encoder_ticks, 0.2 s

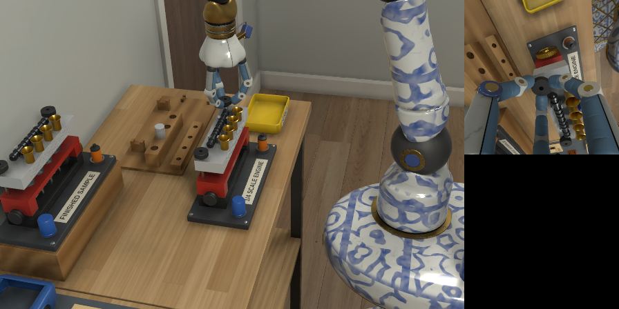R joints 15 8 8 98 -1 74 -138, 461 -56 154, 0 0 -100, -66 75 0, 22, tips 0 -20 146, 16 9 146, -16 9 146. Torso joints 428. Base. Camera 105 1057 872, 24 -77 -60, -96 -26 -5
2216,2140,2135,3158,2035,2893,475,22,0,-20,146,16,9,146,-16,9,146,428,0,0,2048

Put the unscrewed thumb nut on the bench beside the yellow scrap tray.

2217,2139,2135,3156,2035,2896,466,7,0,-11,142,5,2,140,-5,3,141,428,0,0,2048
